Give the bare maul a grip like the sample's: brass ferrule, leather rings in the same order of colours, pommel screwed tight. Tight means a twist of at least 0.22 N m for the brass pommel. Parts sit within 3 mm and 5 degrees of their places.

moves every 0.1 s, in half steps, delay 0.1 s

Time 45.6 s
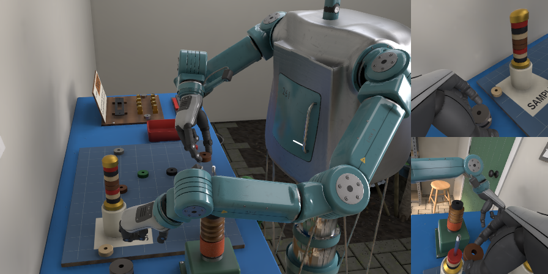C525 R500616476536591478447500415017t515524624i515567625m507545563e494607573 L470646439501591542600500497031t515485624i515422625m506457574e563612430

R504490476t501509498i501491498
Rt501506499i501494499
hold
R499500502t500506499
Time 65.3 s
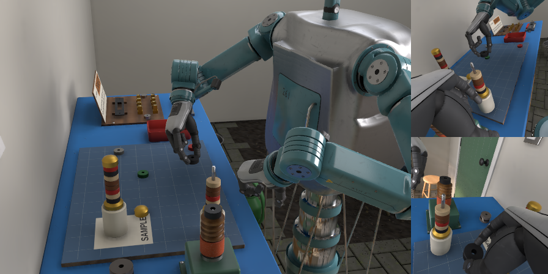C525 R494627496535591476443500418015t515525624i516567625m506544564e494614594 L531625447522591536585500447035t515488624i515420626m507457574e607605414

R526452420499496502500
R523456425500496500500
R519470441
R514480458500498500500
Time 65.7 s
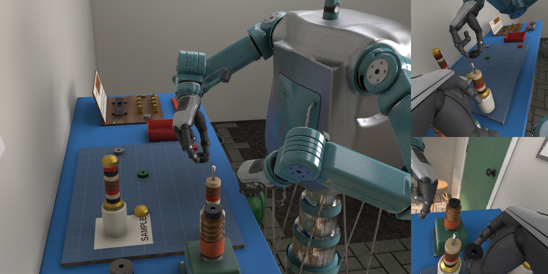C525 R499617479536591477446500416016t515525624i516567625m506545563e492607576 L531625447522591536585500447035t515488624i515420626m507457574e607605414

R507490479
hold
R500500500
hold
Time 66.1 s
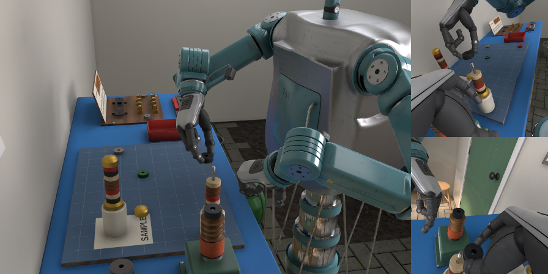C525 R501614473536591478447500415016t515525624i516567625m506545563e493604570 L531625447522591536585500447035t515488624i515420626m507457574e607605414

hold
Li500498500m500500501
Lt500506501i502492501m499499511
Lt500514501i504487501m498490532
Lt500519500i506480499m499462546
Lt500518498i506482498m501441537
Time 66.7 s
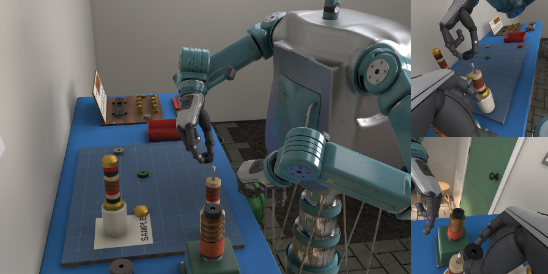C525 R501614473536591478447500415016t515525624i516567625m506545563e493604570 L531625447522591536585500447051t515497625i518409627m505453597e607605414

Li505489498m502456519
Lm501474502
Lm500488499
Lm500492499
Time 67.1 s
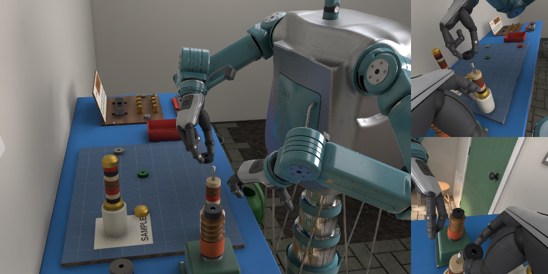C525 R501614473536591478447500415016t515525624i516567625m506545563e493604570 L531625447522591536585500447096t515511623i524395624m506402626e607605414

R506500496 Lt500496501i500506501m500508500
R515502489 Lt500490501i500511501m500512500
R522502485 Lt500485501i500512500m500512500
R520504485 Lt500488500i500511500m500511500
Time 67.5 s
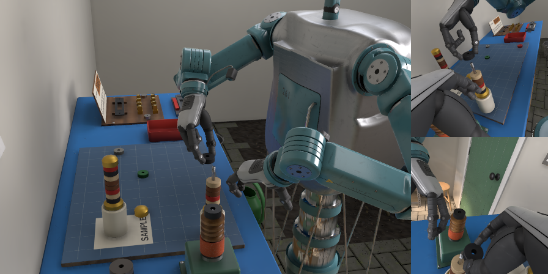C525 R502614472536591478447500415016t515525624i516567625m506545563e493604569 L531625447522591536585500447090t515507624i524401626m506403625e607605414

R513504490 Lt500489500i500511500m500512500
R504506495 Lt500497500i500501500m500502500
R501510498 Lt500494500i500503500m500502500
R500516500 Lt500499500i500502500m500502500
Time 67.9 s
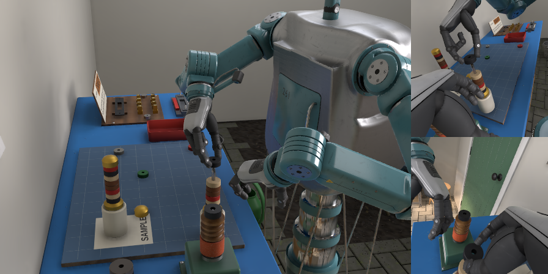C525 R505615470536591478447500415016t515525624i516567625m506545563e494605567 L531625447522591536585500447064t515493625i524414626m506415625e607605414

R502524501 Lt500496500i500505500m500505500
R499536502 Lt500496500i500505500
R499538502 Lt500497500i500501500m500501500
R500532500 Lt500491499i500504499m500504499
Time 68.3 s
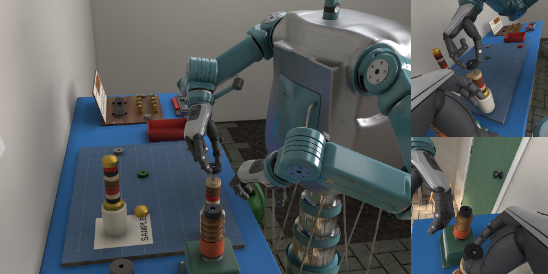C525 R505620470536591478447500415016t515525624i516567625m506545563e495608568 L531625447522591536585500447057t515490625i524417625m506418625e607605414

R500522500 Lt500500499i500501500m500501500
Lt500494500i500504500m500504500
R500502500 Lt500503500i500500501m500499500
hold
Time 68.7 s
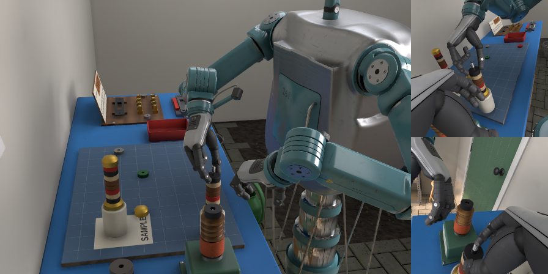C525 R505625470536591478447500415016t515525624i516567625m506545563e496610569 L531625447522591536585500447050t515485624i524420625m506420625e607605414

Lt500503500i500499500
Rt501512497i501489497
R500500500t500504499i500496499
R500502500t500499500i500501500
R500500500t500499500
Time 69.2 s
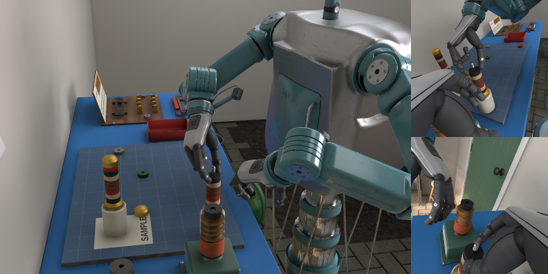C525 R505625470536591478447500415016t515525624i515567625m506545563e496610569 L531625447522591536585500447053t515487624i524420626m506419625e607605414

R499494502t500498500i500502500
R493478512t500498500i500502500
R487462525t500494500i500506500m500500502
R485444546500502500500t500492500i500509500m500499506
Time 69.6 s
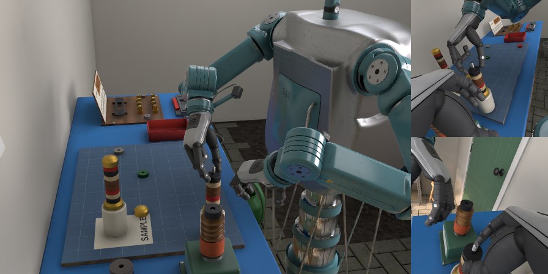C525 R504622472536591478447500415021t515522624i515570625m506545563e495609571 L531625447522591536585500447053t515487624i524420626m506419625e607605414

R482428562t500494500
R483424575500504500500m500500506
R482426582m500500506
R483436591500504500500
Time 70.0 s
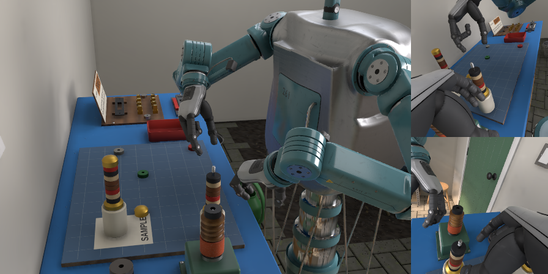C525 R501610483535591477445500416031t515516624i515578625m506544569e491605577 L531625447522591536585500447053t515487624i524420626m506419625e607605414

R482444597m500500503
R482456603501502498500
R483466606501502498500
R483482610501504498500
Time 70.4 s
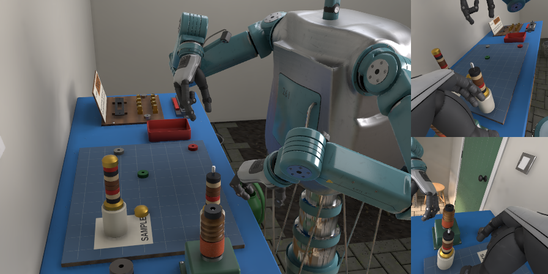C525 R498598502535591475443499418031t515515624i515579625m506544574e487601591 L531625447522591536585500447053t515487624i524420626m506419625e607605414

R484494613
R484510613503502499500
R486522609503504499500
R487536607
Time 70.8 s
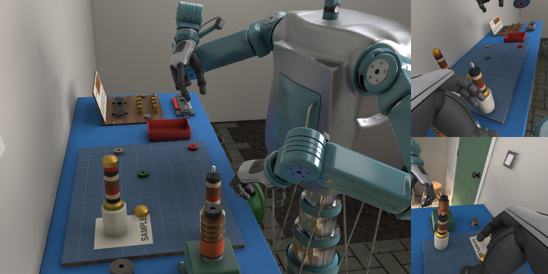C525 R494596525534590474441499419031t515515624i515579625m506544574e490601612 L531625447522591536585500447053t515487624i524420626m506419625e607605414

R488546604500502500500
R488556599500502500500
R491560592500504500500
R492560579e586460600
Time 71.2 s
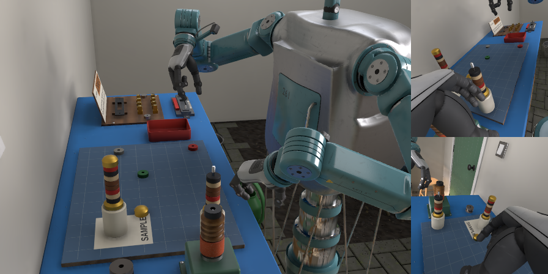C525 R492605547534590474439499421031t515515624i515579625m506544574e505602638 L531625447522591536585500447053t515487624i524420626m506419625e607605414

R494560569503502499500e577444585
R493560562503502499500e567458561
R495560557500504500500e567514531
R498564556e568548514
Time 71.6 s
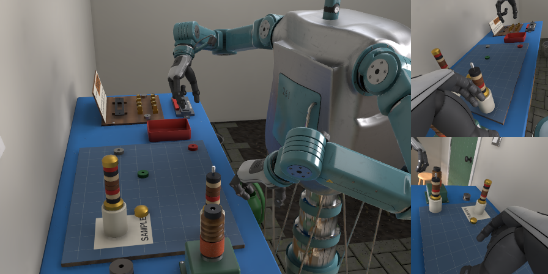C525 R490619563533591473438499422031t515515624i515579625m506544574e525596657 L531625447522591536585500447053t515487624i524420626m506419625e607605414

R498572560501504498500e573556507
R498582566503504499500
R497590568
R500594565502504501500
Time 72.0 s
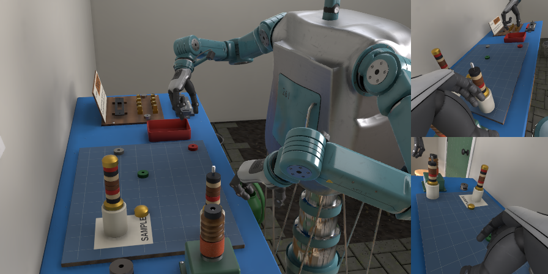C525 R489632574532590472436499423031t515515624i515579625m506544574e537605658 L531625447522591536585500447053t515487624i524420626m506419625e607605414

R502594557
R504590552
R504574541502502501500
R505556528
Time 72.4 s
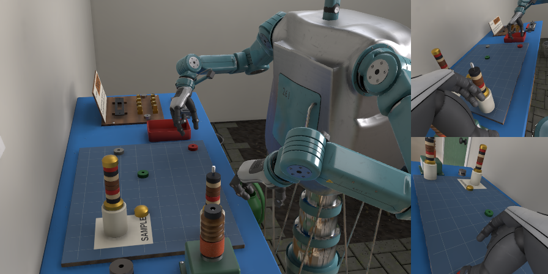C525 R489651587532590471434499425031t515515624i515579625m506544574e550612656 L531625447522591536585500447053t515487624i524420626m506419625e607605414

R504534517
hold
hold
hold
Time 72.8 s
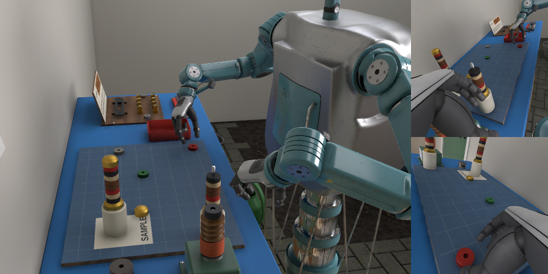C525 R490659591531591472434500425031t515515624i515579625m506544574e553614655 L531625447522591536585500447053t515487624i524420626m506419625e607605414

hold
R501502498t500501500
R507516494t500505500i500495500
R514530488501502498500
R511532489t500505500i500495500
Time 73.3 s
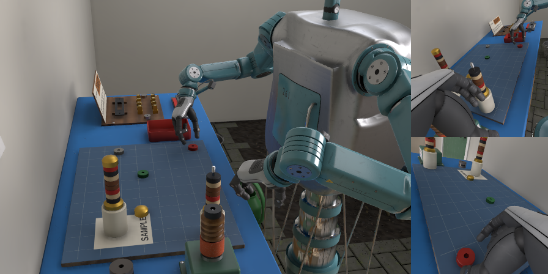C525 R491660590531591472434500425030t515516624i515578625m506544574e554614655 L531625447522591536585500447053t515487624i524420626m506419625e607605414

R507524494t500504500i500495500
Rt500504500i500495500
R500504500i500495500
Rt500504500i500495500
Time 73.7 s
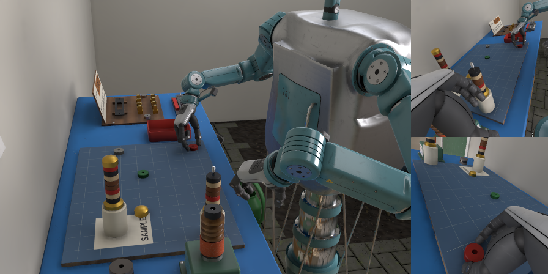C525 R492665589532591472433500426020t515522624i515570625m506544574e555616654 L531625447522591536585500447053t515487624i524420626m506419625e607605414

R499498497t500504500i500495500
R501486483t500499500i500499500
R502470464500498500500t500505499i500494499
R505456437500496500500t501511498i502489497m500500497
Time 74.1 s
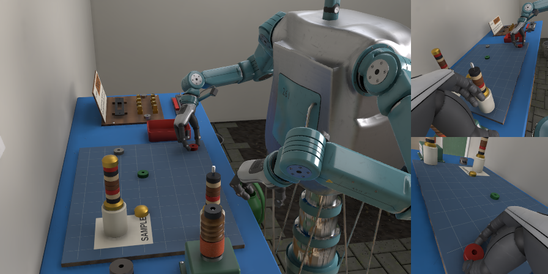C525 R492664588532591472433500426018t515523625i515568626m506544574e554616654 L531625447522591536585500447053t515487624i524420626m506419625e607605414

R506450415500496500500t501516496i502485495
R507450403498496499500m500500497
R507450398498496499500t501517496i502485496m500500497
R507450397499496502500i502485496m500500497
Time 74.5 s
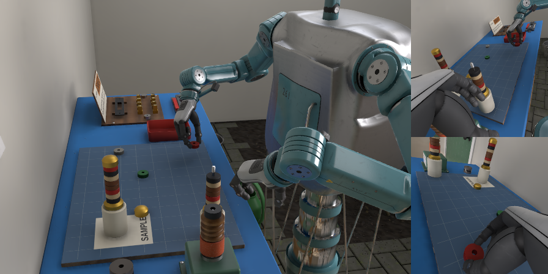C525 R493655572533591473435501424015t515525624i516566625m507544571e545617652 L531625447522591536585500447053t515487624i524420626m506419625e607605414

R507452397499496502500m500500497e431538438
R507454397498496499500m500500497e431544423
R507454397498494499500e429540411
R505454396m500500497
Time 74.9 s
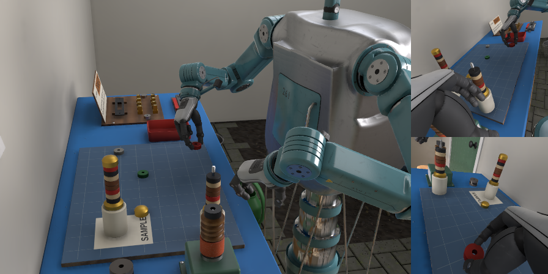C525 R495645550533591474437501422015t515525624i516566625m507544567e530624640 L531625447522591536585500447053t515487624i524420626m506419625e607605414

R506454394500496500500
R506454394498496499500
R506456394497496501500m500501498
R508456395499496502500
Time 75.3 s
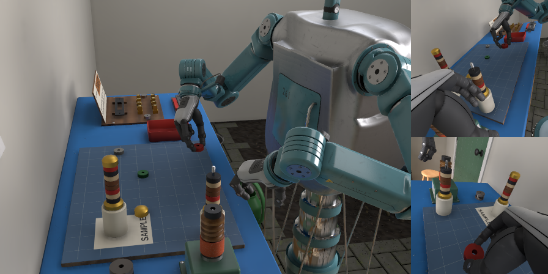C525 R496636528535590475440501420015t515525624i515566625m507544564e516629619 L531625447522591536585500447053t515487624i524420626m506419625e607605414

R508456395500496500500
R508458395500496500500
R508458395498494499500
R508458395e471462400
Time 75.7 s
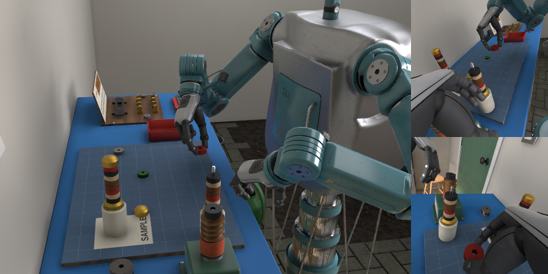C525 R498626504535591477443501418016t515525624i515566625m507545563e505626589 L531625447522591536585500447053t515487624i524420626m506419625e607605414

R505458396499496502500e459442417
R506462400499496502500e451424436
R506466409e462428442
R504474430498498499500
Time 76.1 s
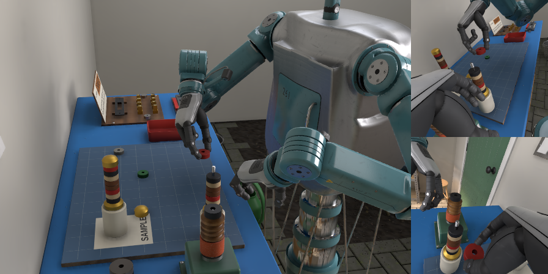C525 R500618485536591478446501416016t515525624i515566625m507545563e498616576 L531625447522591536585500447053t515487624i524420626m506419625e607605414

R503482451
R500492474
R499498491
hold
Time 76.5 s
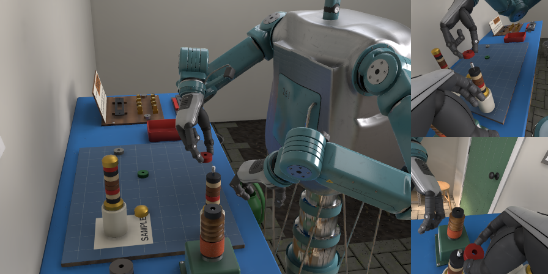C525 R501614473536591478447501415016t515525624i515566625m507545563e496608568 L531625447522591536585500447053t515487624i524420626m506419625e607605414

hold
R512502492
R522502483
R525504482499498502500
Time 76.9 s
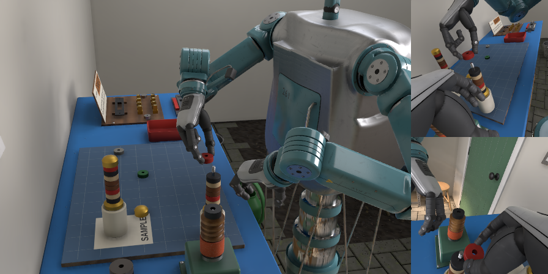C525 R502614472536590478447500415016t515525624i515566625m507545563e496609567 L531625447522591536585500447053t515487624i524420626m506419625e607605414

R519504486
R512506492
R505508498
R500512500
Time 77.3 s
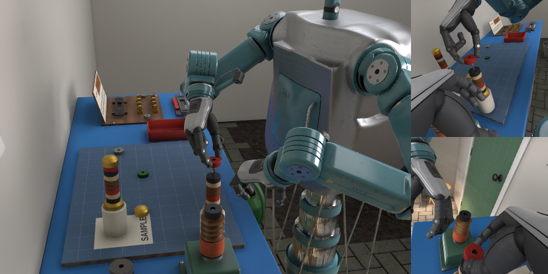C525 R506616470536591478447500415016t515525624i515566625m507545563e498609565 L531625447522591536585500447053t515487624i524420626m506419625e607605414

R497518501
R500522500
R500524500
R500520500
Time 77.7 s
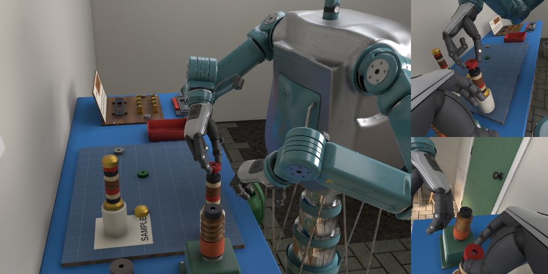C525 R505620470536591478447500415016t515525624i515566625m507545563e499612566 L531625447522591536585500447053t515487624i524420626m506419625e607605414

R500516500
R500510500
hold
hold
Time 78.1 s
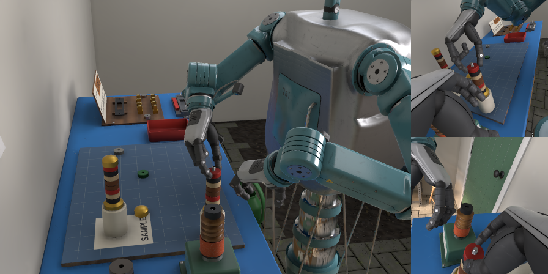C525 R505622470536591477447500415016t515525624i515566625m507545563e499613566 L531625447522591536585500447053t515487624i524420626m506419625e607605414

hold
R500500500t501508498i501492498 L500478500
Rt500499500i500499500 L500454500
Ri500501500 L500428500
R497494501t500499500i500502500 L500418500
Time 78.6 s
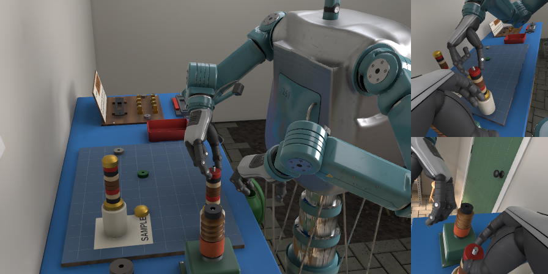C525 R505622470536591478447500415017t515524624i515567625m507545563e499613566 L531621447522591536585500447053t515487624i524420626m506419625e606604413

R492484508t500499500i500502500 L500426500
R484474517t500498500i500503500 L500446500
R476460531t500493500i500507500m500499504 L500472500
R471448542t500494500i500507500m500499506
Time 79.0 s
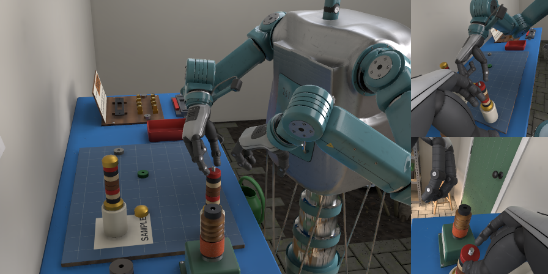C525 R504619471536591478447500415020t515522624i515570625m507545563e498611567 L531606447522591535585500447053t515487624i524420626m506419625e601599411

R473446547t500496500m500500506e470470530
R476452546m500500506e464460539
R482460538m500500505e471464533 L500500500
R487472525m500499504e484478522
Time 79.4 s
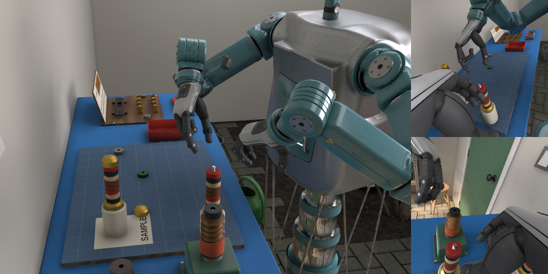C525 R498609481535591477447499415029t515517624i515576625m507544570e492606574 L531605447522591536585500447053t515487624i524420626m506419625e600599411

R494486513
hold
hold
hold
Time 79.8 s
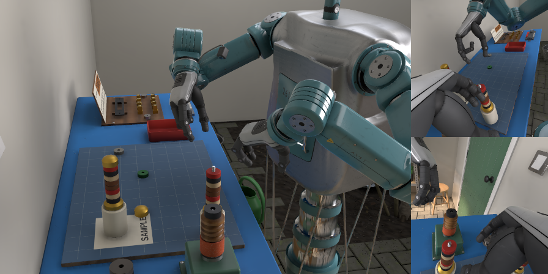C525 R497605484536591477447499415028t515517624i515577625m507543574e490603576 L531605447522591536585500447053t515487624i524420626m506419625e600599411

R500500500 B499496503
B496484512
B494471522
B493465526
B494471522
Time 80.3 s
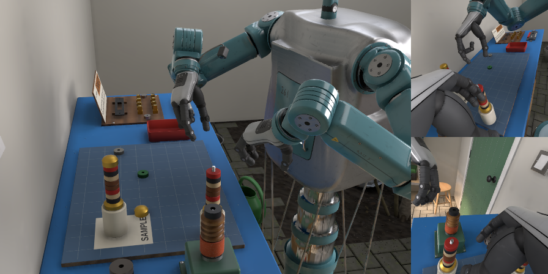C525 R498605488537591479451500413028t515517624i515577625m507543574e486603581 L534605453521591537587500451053t515487624i524420626m506419625e606599422

B497485512
hold
hold
hold
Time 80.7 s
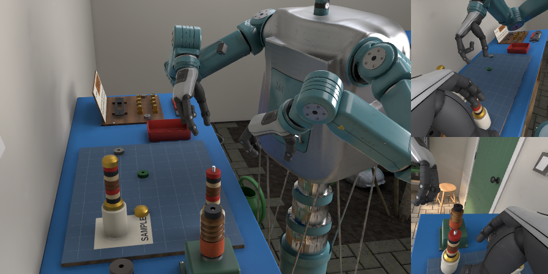C525 R498605492537591480454499411028t515517624i515577625m507543574e485603583 L536605458519591537589500454053t515487624i524420626m506419625e608599426

hold
hold
hold
R491510505500502500500t500498500i500502500 L485504515497496501500
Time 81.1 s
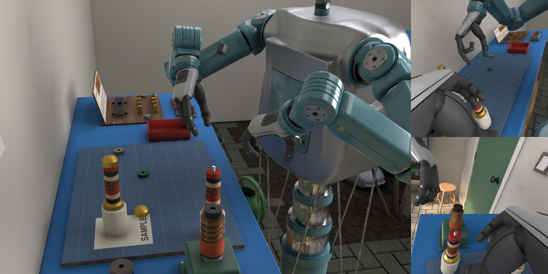C525 R499605491537591480454500411028t515517624i515577625m507543574e485603583 L535605457520591537589500453053t515487624i524420626m506419625e608599426

R481520514500504500500t500493500i500508500 L468510534495492502500
R473530521501508498500t500487500i500513500 L452522556491486505500
R469534522500508500500t500485500i500515500 L442534569489482506500
R466540524500510500500 L436544573489482506500
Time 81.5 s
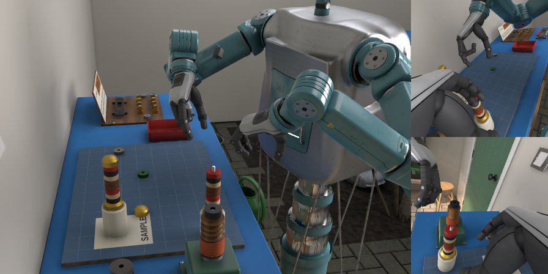C525 R495609493537591479451500413038t515510625i515584626m507543574e485605586 L530608463516592535591500458053t515487624i524420626m506419625e603601426

R461542529500510500500 L431548569487480505500
R458546532500512500500 L426554562487480505500
R456548531500512500500 L422556556487480505500
R457548529500512500500 L419560548487480505500
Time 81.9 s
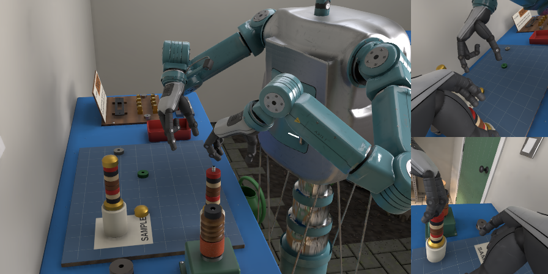C525 R487617499535591477445500416054t515500624i515594626m507543574e486610595 L515618477509596528596499471053t515487624i524420626m506419625e591607431

R457546529500512500500 L415560540487478505500
R458546532500512500500 L412562532486478503500
R458548532500510500500 L410564527486480503500
R458548532500510500500 L411564521486480503500
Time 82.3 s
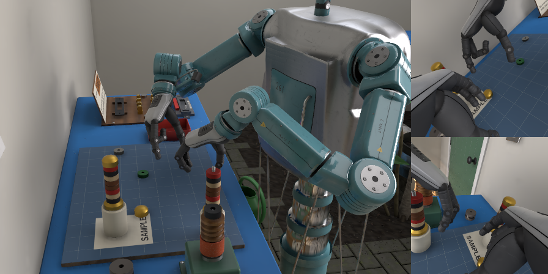C525 R477628506533591473437500422054t515499624i515594626m507543574e489615605 L495631486503598519599500487053t515487624i524420626m506419625e574615442

R457548529500512500500 L410566516486480503500
R460546528500512500500 L409566509485480500500
R462542527502510501500 L410568507485480500500
R467536525500508500500 L416566508487480501500
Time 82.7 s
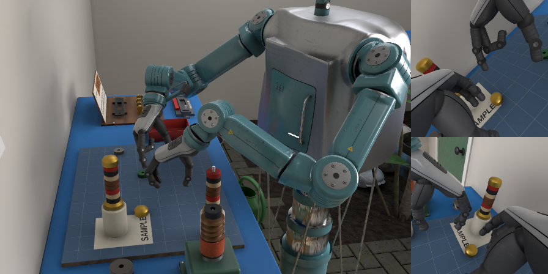C525 R470637511532590471432500427054t515499624i515594626m507543574e490617610 L479643489501599511600500499053t515487624i524420626m506419625e564617451

R472534520500508500500 L426562510487482501500
R478526517500508500500 L445552511489486500500
R481520514 L465538511491490501500
L482520506496494500500
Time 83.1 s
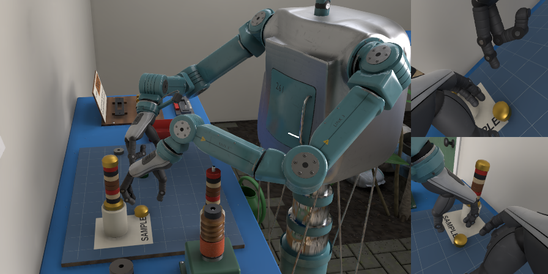C525 R463644516530590469428500431054t515499624i515594626m507543574e492619614 L463656491500600501599500512053t515487624i524420626m506419625e553618465

R497504503499502502500 L495508502
hold
hold
hold
